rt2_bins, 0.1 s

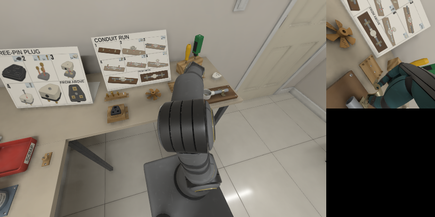R 465 -107 94, -2 -22 -97, 100 -2 -2, 11, tips 13 22 104, 13 54 105, 5 37 53. Base. Head -16 53. Camera 13 143 577, 58 -16 -80, -27 -96 0

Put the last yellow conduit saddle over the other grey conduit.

0 127 127 128 128 128 128 255 128 128 128 128 128 128 128 128 128 123 120 128 128 128
